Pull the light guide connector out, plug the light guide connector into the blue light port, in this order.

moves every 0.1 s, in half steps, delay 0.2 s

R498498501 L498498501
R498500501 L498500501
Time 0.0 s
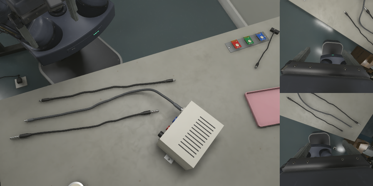C566 R453606337500600500430500428110e386576365 L526605393500600500430500428110e491578455

hold
Re496488501 Le500488506
Re493480501 Le499478511
Re491474502 Le499472511
Re491472502 Le499472511
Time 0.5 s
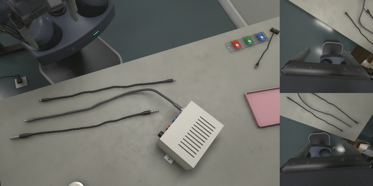C566 R453606337500600500430500428110e385574365 L526605393500600500430500428110e491576457

Re490468503 Le499468511
Re490464503 Le499464514
R498500501e491462502 Le499460514
Re491460502 L498500501e499458511
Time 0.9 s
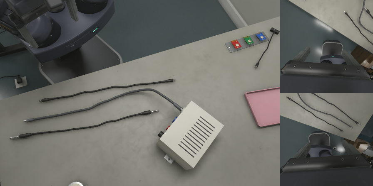C566 R453606337500600500430500428110e383568366 L526605393500600500430500428110e491569459

R498500501e491458502 Le499458511
Re493458501 Le499458508
Re494458500 Le501458507
Re496458501 Le501456507
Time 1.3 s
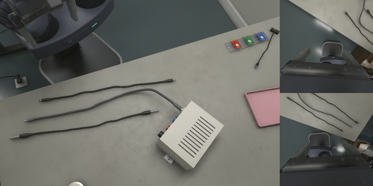C566 R453606337500600500430500428110e381559367 L526606393500600500430500428110e491560462

Re497458500 Le501458504
Re497458500 Le501458504
Re499458498 Le503458503
Re499460498 Le501460502
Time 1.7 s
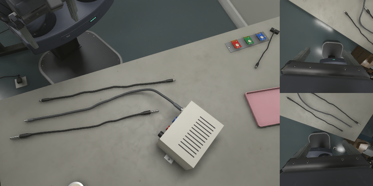C566 R453606337500600500430500428110e380550367 L526606393500600500430500428110e491551463

R498498501e502464499 L498498501e503464500
Re502470499 Le503472500
R498496501e502478499 Le502478499
Re502482499 L498496501e502482499
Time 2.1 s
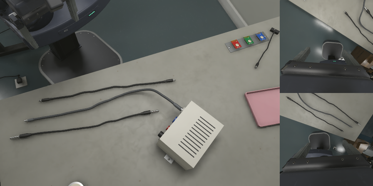C566 R453606337500600500430500428110e380542366 L526606393500600500430500428110e491543463

Le502486499
hold
hold
hold
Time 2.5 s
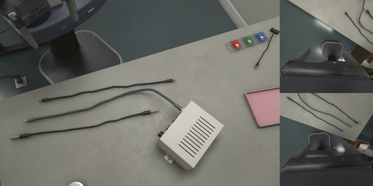C566 R453606337500600500430500428110e380539366 L526605393500600500430500428110e491540463

hold
R521502497499500498460
R545510491496500495460
R569516483495498494460
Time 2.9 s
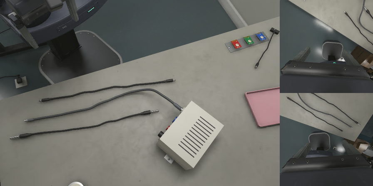C566 R454606336500600500430500428110e382539366 L525605393500600500430500428110e491540463

R587520478495498494460
R597524478495498494460
R598526476493498492461
R600528475493498492500
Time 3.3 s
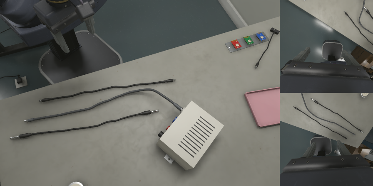C566 R472611332504600497431500427070e396542359 L526605393500600500430500428110e491540463

R597528475493500492500
R597528475493500492500
R597530475493498492500
R594534475493498492500
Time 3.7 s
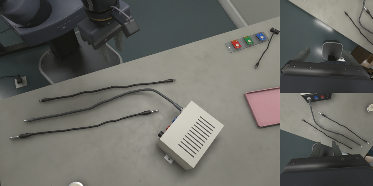C566 R493617326509599492432500427032e414549354 L526605393500600500430500428110e491540463

R593536473493498492500
R594542472493498492500
R590546473493498492500
R586550474493500492500
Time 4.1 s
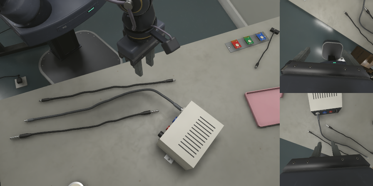C566 R514625320513598489433500426032e432560351 L526605393500600500430500428110e491540463

R579556475493500492500
R563556478493498492500
R544550484495498494500
R522532489496500495500
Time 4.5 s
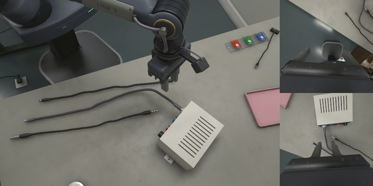C566 R531637315517597485434500425032e447575351 L526605393500600500430500428110e491540463

R508518493497500497500
R500508497
R499504498
hold
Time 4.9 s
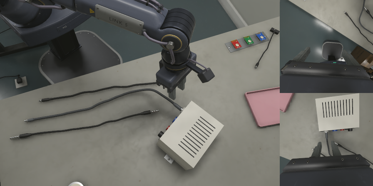C566 R534643313519597483434500425032e449579351 L526605393500600500430500428110e491540463

hold
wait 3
R494496502
hold
hold
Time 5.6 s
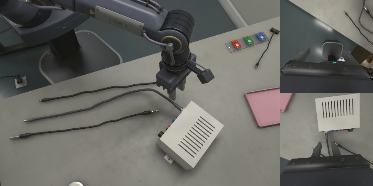C566 R534643313519597483434500425032e449579351 L526605393500600500430500428110e491540463

hold
R499518498
R502540496499498498500
R506560492
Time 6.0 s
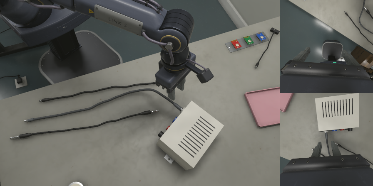C566 R534644313519597483434500425032e449579350 L526605393500600500430500428110e491540463

R509566489
R509562489500498500500
R508548491
R505530496
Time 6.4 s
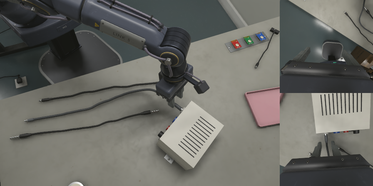C566 R536657311520597483435500424032e452586349 L526605393500600500430500428110e491540463

R500514497
R499504498
R497502500
R498500501
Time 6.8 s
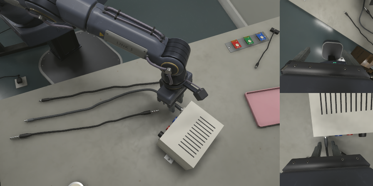C566 R537662310520596483435500424032e453589348 L526605393500600500430500428110e491540463

hold
hold
R498498501500500500468
hold
hold
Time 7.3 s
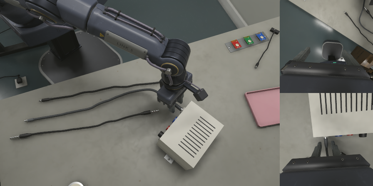C566 R537662310520596483435500424032e453590348 L526605393500600500430500428110e491540463

hold
hold
hold
hold
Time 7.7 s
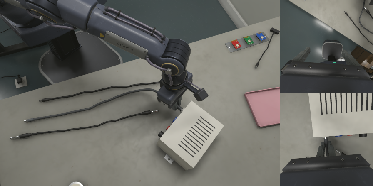C566 R537662310520597483435500424010e453590348 L526605393500600500430500428110e491540463

hold
R491500505
R485500510
R476500518
R470498523
R468498525
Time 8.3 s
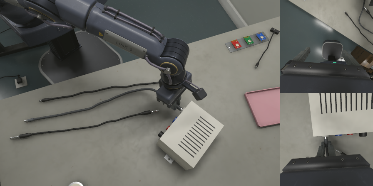C566 R536662311520596482435500424010e451586348 L526605393500600500430500428110e491540463

R473500521e481476493
R475500511
R473498499
R470496484
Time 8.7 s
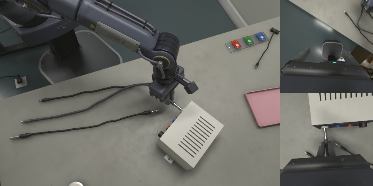C566 R530663315520596483435500424010e447579347 L526605393500600500430500428110e491540463

R469498474
R475498471
R481500474
R490498482
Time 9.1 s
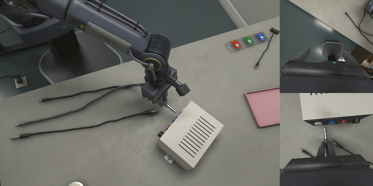C566 R524662311520597483435500424010e443577344 L526605393500600500430500428110e491540463

R497498490
hold
hold
hold
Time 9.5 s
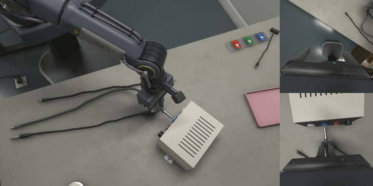C566 R523663308520597483435500424010e442578343 L526605393500600500430500428110e491540463

R503496497
R506496495
R509498492
R511498491
R515496487
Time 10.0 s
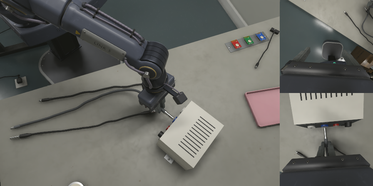C566 R524662307520597483435500424010e443579343 L526605393500600500430500428110e491540463

R518496484
R520498483
R520498483
R517498486
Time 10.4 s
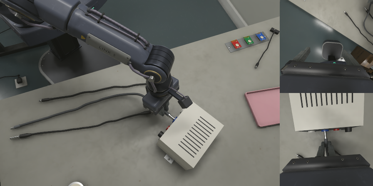C566 R527662304519597483435500424010e447585343 L526605393500600500430500428110e491540463

R517498486
R509498492
R506498495
hold
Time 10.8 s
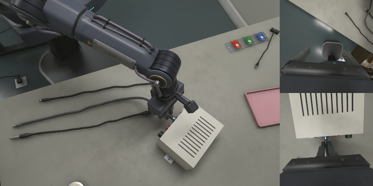C566 R530662302519597484435500424010e449589343 L526605393500600500430500428110e491540463

hold
R502498499
R497498503
hold
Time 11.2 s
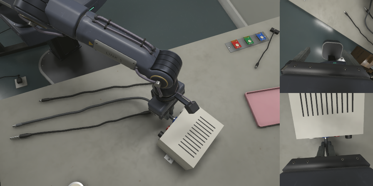C566 R530662302519597484435500424010e449589343 L526605393500600500430500428110e491540463

hold
hold
R497498503499500498526
hold
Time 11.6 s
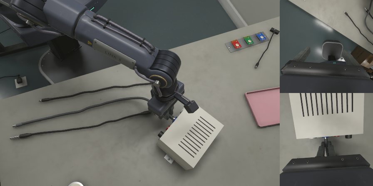C566 R530662302520597483435500424010e448587343 L526605393500600500430500428110e491540463

hold
hold
hold
hold
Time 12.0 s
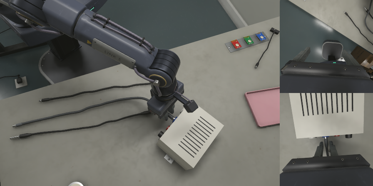C566 R530662302520596483435500424034e448587343 L526605393500600500430500428110e491540463

hold
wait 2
R494476505
R489452509
R484426511
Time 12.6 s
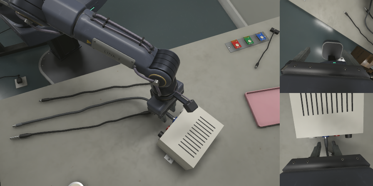C566 R530662302520596483435500424036e448586343 L526605393500600500430500428110e491540463

R480414514
R482416516
R485426513
R488450508
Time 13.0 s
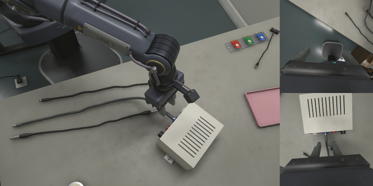C566 R527646305520596482435500424036e443575346 L526605393500600500430500428110e491540463

R493468504
R495486504
hold
hold
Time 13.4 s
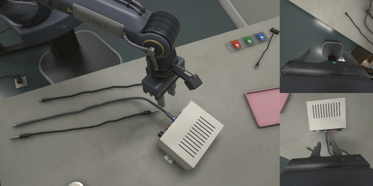C566 R525637306520596483435500424036e441572347 L526605393500600500430500428110e491540463

hold
hold
hold
hold
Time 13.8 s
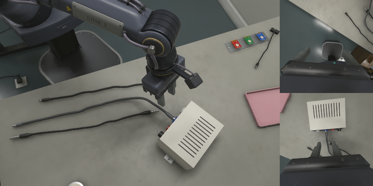C566 R525637306520596483435500424036e441572347 L526605393500600500430500428110e491540463

hold
hold
hold
hold
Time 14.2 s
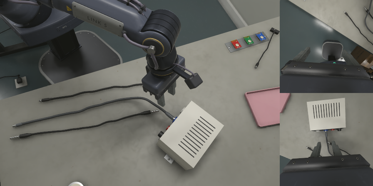C566 R525637306520596483435500424036e441572347 L526605393500600500430500428110e491540463

done
